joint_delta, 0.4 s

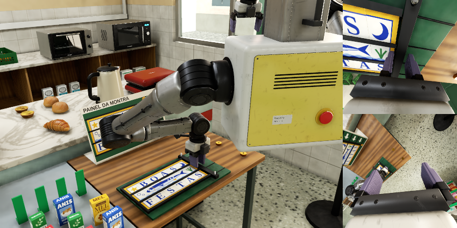R joints 113 23 -80 93 101 -104 72, 507 -60 544, 20 0 -98, 0 -100 0, 94. L joints 38 46 -79 126 46 -88 112, 311 173 39, 0 0 -100, 57 -82 -1, 29. Torso joints 424. Base. Camera -724 388 697, 92 -10 -39, -12 -99 -2

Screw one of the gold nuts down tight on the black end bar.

R501500500498500499499500 L532423546434541451632513 T499 B500500500
